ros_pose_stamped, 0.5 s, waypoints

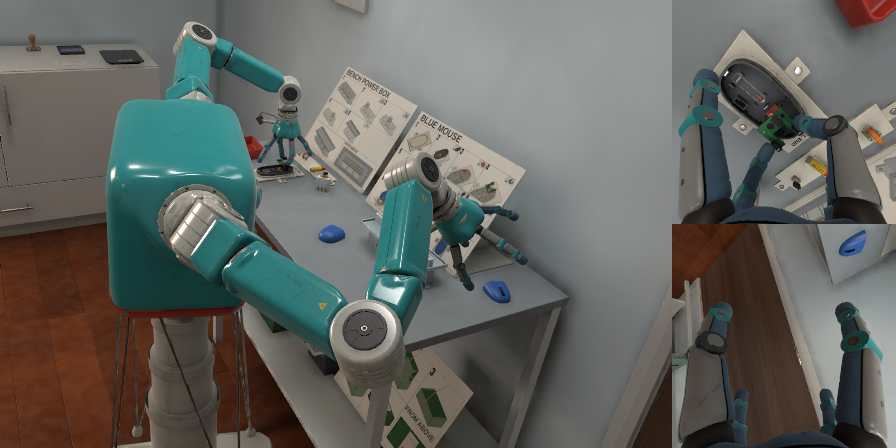R 522 -314 270, 77 -5 -64, 60 38 70, 126, tips 0 -73 123, 72 0 123, 0 72 123, -72 0 123. L 329 594 54, 1 3 -100, -24 97 2, 33, tips 0 23 123, 83 0 118, 0 -24 123, -83 0 118. Base. Camera -8 -1124 795, 25 84 -48, 97 -24 10
right_pose: {position: {x: 0.5221, y: -0.3135, z: 0.2701}, orientation: {x: 0.510, y: 0.747, z: 0.218, w: 0.366}}
right_gripper: {position: 0.1261}
right_thumb: {thumb_x: 0.0000, thumb_y: -0.0726, thumb_z: 0.1232}
right_index: {index_x: 0.0724, index_y: 0.0000, index_z: 0.1233}
right_middle: {middle_x: 0.0000, middle_y: 0.0724, middle_z: 0.1233}
right_ring: {ring_x: -0.0724, ring_y: 0.0000, ring_z: 0.1233}
left_pose: {position: {x: 0.3294, y: 0.5944, z: 0.0539}, orientation: {x: -0.122, y: 0.992, z: 0.012, w: 0.006}}
left_gripper: {position: 0.0332}
left_thumb: {thumb_x: 0.0000, thumb_y: 0.0228, thumb_z: 0.1233}
left_index: {index_x: 0.0835, index_y: 0.0000, index_z: 0.1181}
left_middle: {middle_x: 0.0000, middle_y: -0.0238, middle_z: 0.1230}
left_ring: {ring_x: -0.0831, ring_y: 0.0000, ring_z: 0.1178}
base: {forward: 0.0000, left: 0.0000, turn_left: 0.000}

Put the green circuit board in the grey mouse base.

right_pose: {position: {x: 0.5223, y: -0.3136, z: 0.2699}, orientation: {x: 0.510, y: 0.748, z: 0.218, w: 0.365}}
right_thumb: {thumb_x: 0.0000, thumb_y: -0.0725, thumb_z: 0.1232}
right_index: {index_x: 0.0723, index_y: 0.0000, index_z: 0.1233}
right_ring: {ring_x: -0.0723, ring_y: 0.0000, ring_z: 0.1233}
left_pose: {position: {x: 0.3276, y: 0.5942, z: 0.0331}, orientation: {x: -0.126, y: 0.992, z: 0.012, w: 0.005}}
left_gripper: {position: 0.0187}
left_thumb: {thumb_x: 0.0000, thumb_y: 0.0219, thumb_z: 0.1233}
left_index: {index_x: 0.0836, index_y: 0.0000, index_z: 0.1180}
left_middle: {middle_x: 0.0000, middle_y: -0.0227, middle_z: 0.1230}
left_ring: {ring_x: -0.0828, ring_y: 0.0000, ring_z: 0.1180}
